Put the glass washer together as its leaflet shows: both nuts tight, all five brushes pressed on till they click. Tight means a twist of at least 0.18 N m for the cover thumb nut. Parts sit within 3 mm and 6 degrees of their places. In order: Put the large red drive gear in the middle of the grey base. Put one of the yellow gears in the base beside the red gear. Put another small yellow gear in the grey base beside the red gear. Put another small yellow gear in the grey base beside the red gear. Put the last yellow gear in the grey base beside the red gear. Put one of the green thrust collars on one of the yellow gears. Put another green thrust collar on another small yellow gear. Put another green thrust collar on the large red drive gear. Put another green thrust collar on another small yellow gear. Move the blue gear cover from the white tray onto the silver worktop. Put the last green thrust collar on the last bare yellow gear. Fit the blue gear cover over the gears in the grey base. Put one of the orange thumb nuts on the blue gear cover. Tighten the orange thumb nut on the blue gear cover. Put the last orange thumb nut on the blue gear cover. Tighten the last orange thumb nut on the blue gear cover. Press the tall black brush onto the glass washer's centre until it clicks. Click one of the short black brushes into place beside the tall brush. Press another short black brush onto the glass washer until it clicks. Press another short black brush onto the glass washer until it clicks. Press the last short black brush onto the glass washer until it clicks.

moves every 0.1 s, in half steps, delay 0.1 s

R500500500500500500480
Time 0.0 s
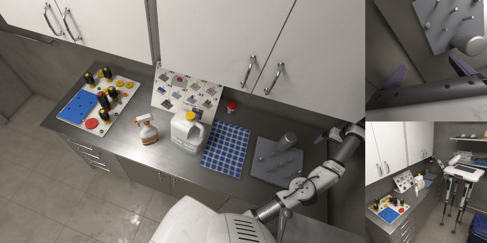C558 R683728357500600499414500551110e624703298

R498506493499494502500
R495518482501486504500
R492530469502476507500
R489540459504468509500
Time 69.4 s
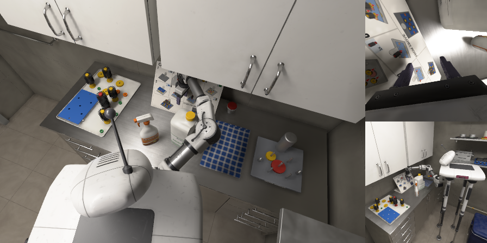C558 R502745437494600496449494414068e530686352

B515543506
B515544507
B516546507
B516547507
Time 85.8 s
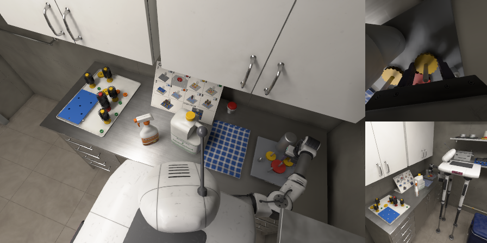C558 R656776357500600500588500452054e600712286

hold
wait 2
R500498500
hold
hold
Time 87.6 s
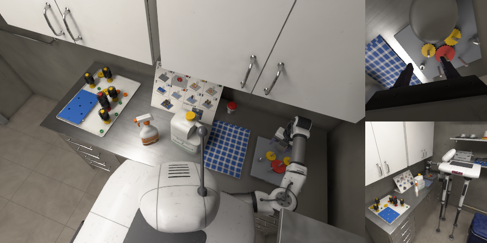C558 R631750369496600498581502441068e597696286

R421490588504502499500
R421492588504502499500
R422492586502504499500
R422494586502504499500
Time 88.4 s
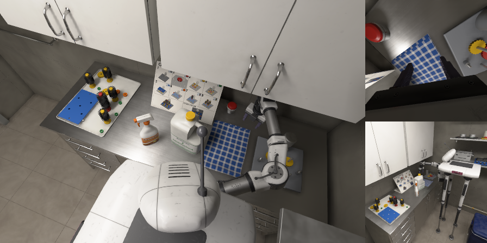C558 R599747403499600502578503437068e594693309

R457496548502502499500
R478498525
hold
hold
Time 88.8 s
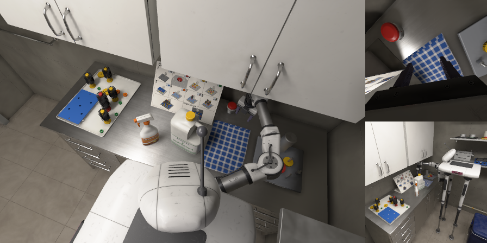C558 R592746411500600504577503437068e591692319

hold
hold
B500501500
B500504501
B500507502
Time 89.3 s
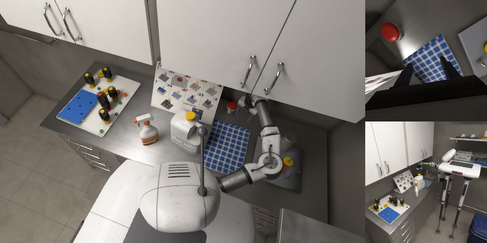C558 R592746411499600504577503437068e591692318

B499511504
R498500499 B499515505
B499519506
B499523506
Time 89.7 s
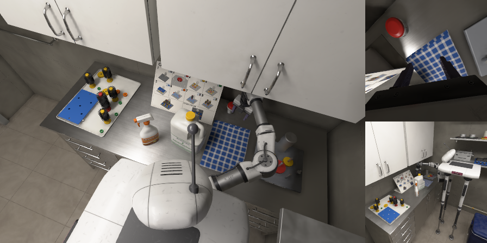C558 R585746414499600504578503437068e586692320

B499526508
B499529509
B499532510
B498535510
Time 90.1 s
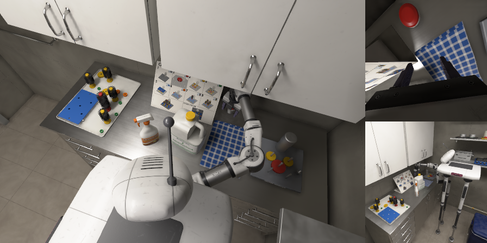C558 R570746419499600504579503439068e575692325

B498537511
B498540512
B498542513
B497544513
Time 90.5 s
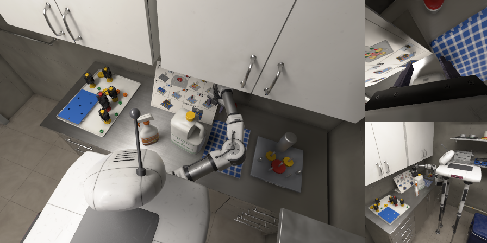C558 R550746425499600504581503442068e558692332

B497545514
B497547514
B498547515
B498548515
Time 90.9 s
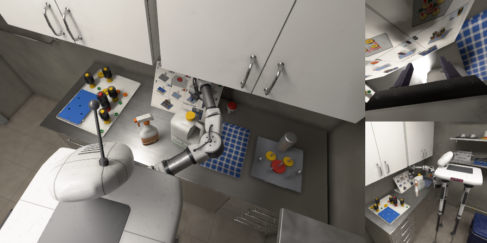C558 R524746432499600504584503445068e536692339

B498548515
R500500500 B497548514
B497547514
B497547514
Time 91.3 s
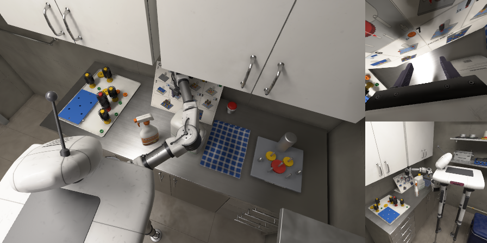C558 R497746439499600504586503449068e513692346

B498546514
B498544513
B498542513
B498541512
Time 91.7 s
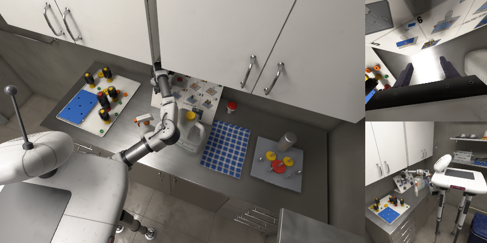C558 R471746444499600504588503452068e491692352

B498539512
B498536511
B498532510
B498529509
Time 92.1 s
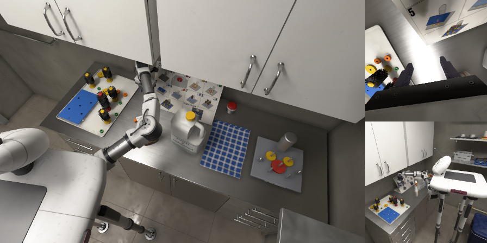C558 R449746447499600504589503455068e471692356

B499527508
B499524507
B499520506
B499516505
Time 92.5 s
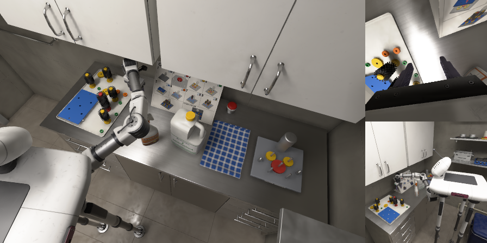C558 R435746449499600504590503457068e458692358

B500512504
B500508503
hold
hold
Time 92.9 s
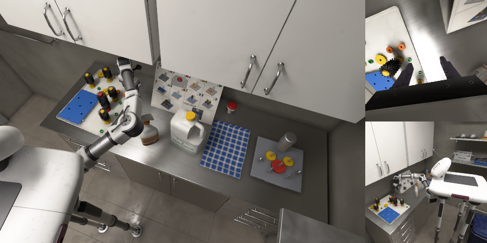C558 R428746450499600503591503458068e451692360

hold
hold
hold
R481500515
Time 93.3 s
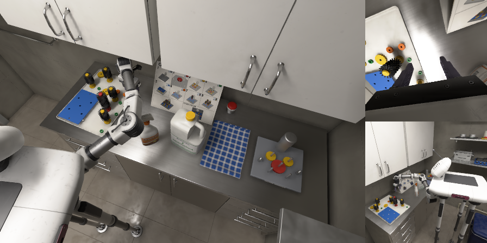C558 R428746450499600504591503458068e451692360

R462498533500502500500
R438498551500504500500
R425498562501506498500
R417498568501506498500
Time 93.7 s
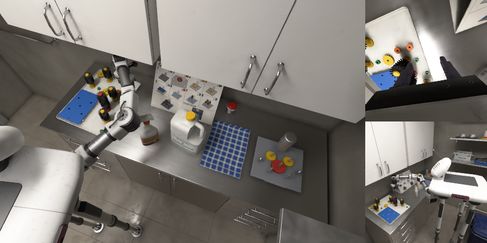C558 R420746457499600503590503456068e446692366

R417500568
R418514564500504500500
R419532560498502499500
R422550555
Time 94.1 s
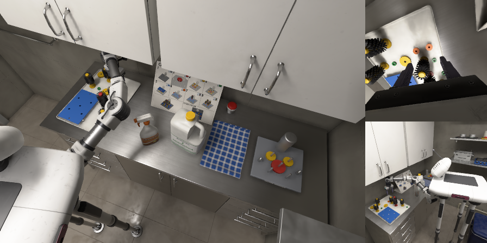C558 R403747470499600503588502453068e433694381

R426562548499498498500
R428570536499498498500
R425572523498502499500
R425568500498508501500
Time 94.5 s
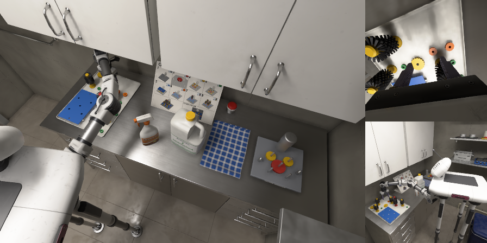C558 R387760479500600501589500454068e418701392

R431560479498512501500
R451548476500510500500
R471536484500506500500
R490522493
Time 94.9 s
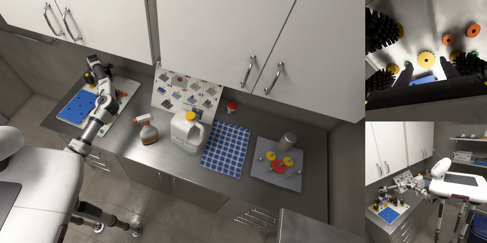C558 R375771476501600500585500448068e414706395

hold
R500500500
hold
hold
hold
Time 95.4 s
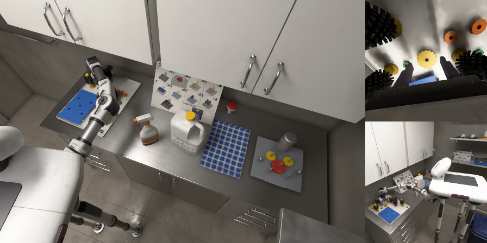C558 R374773475500600500585500448068e415707395

hold
R501516498
R501532496
R501538496
R501530498
R498518499502500501500
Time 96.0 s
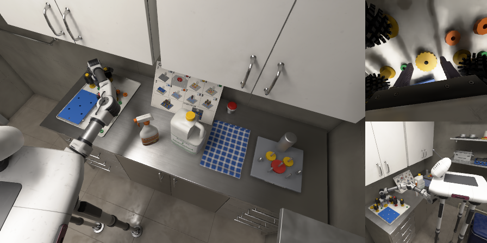C558 R375778475500600500585500448068e415710395

R498508499
R500502500
R500500500500500500476
hold
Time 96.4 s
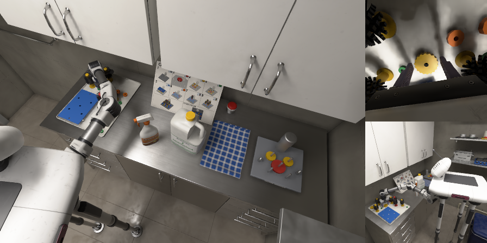C558 R375781475500600501585500448068e416711395

R500500500
hold
hold
hold
hold
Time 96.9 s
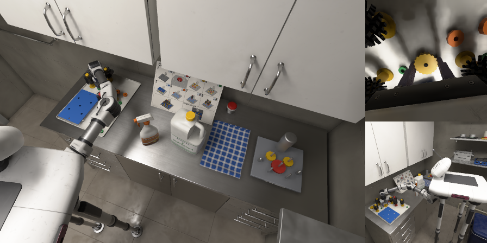C558 R375780475500600501585500448053e416711395

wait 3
R500474500
R500448500
R500422500
R500412500
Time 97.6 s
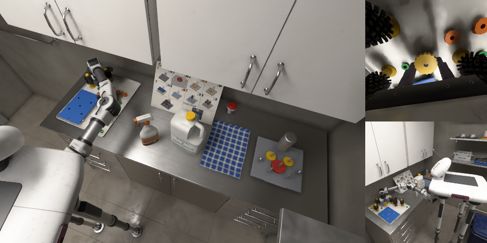C558 R375774475500600501585500448053e416708394

R504408499
R510408494
R529414485
R549424474
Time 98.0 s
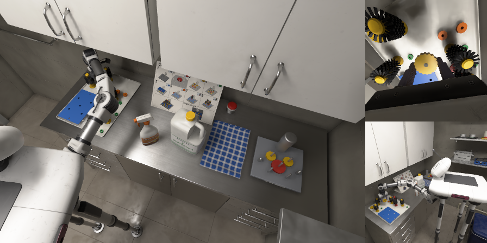C558 R376756474500600501585500448053e416700393

R573446462
R588468454
R596488448499502502500
R598498446
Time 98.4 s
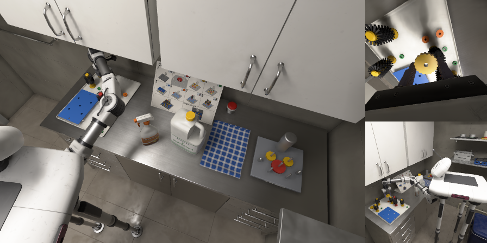C558 R391746466500600501585501448053e426693385

R600500447502500501500
R600500447
R600502447
R593502449500502500500
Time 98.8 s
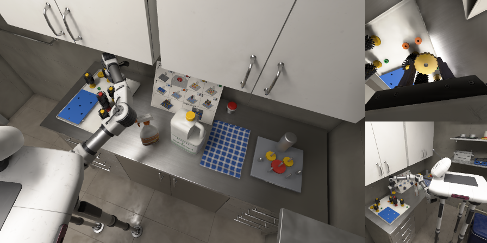C558 R411746455499600502585502447053e442691371

R576500459
R554500471
R527500485
hold
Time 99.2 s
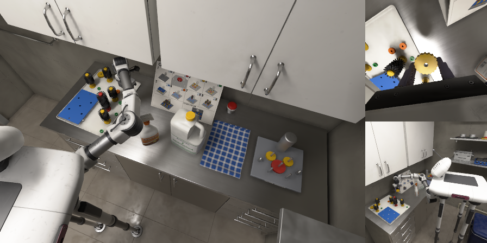C558 R424746448499600502584502447053e450691360

hold
hold
B500499499
B501495498
B502490495
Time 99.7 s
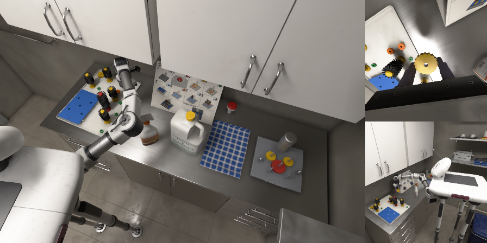C558 R426746448499600502584502446053e451691359

B502484492
B503478489
B504473487
R502500501 B505469485
